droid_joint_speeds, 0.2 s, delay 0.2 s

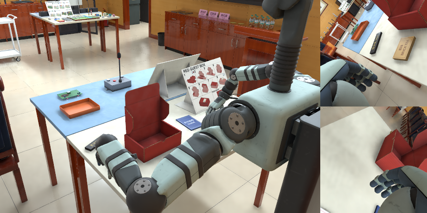R joints 88 45 66 58 48 -47 -149, 528 -302 885, -1 1 -100, 10 99 1, 60, tips 13 3 104, 18 76 106, 4 75 106, -11 76 102. L joints 140 108 40 114 51 8 -101, 415 416 949, 9 -3 -100, -96 26 -10, 60, tips 12 -3 105, 17 -75 106, 3 -75 105, -11 -76 102. Torso joints 797. Base. Camera -348 768 1629, 70 -55 -45, -60 -80 2

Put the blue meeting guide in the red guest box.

[0.01, 0.04, 0.01, 0.05, 0.00, 0.03, 0.00, 0.26, 0.000, 0.000, 0.000, 0.000, 0.000, 0.000, 0.000, 0.000, 0.000, 0.000, 0.000, 0.000, -0.01, 0.04, 0.04, 0.03, 0.03, 0.01, -0.01, 0.25, 0.000, 0.000, 0.000, 0.000, 0.000, 0.000, 0.000, 0.000, 0.000, 0.000, 0.000, 0.000, 0.000, 0.216, -0.002, 0.06]
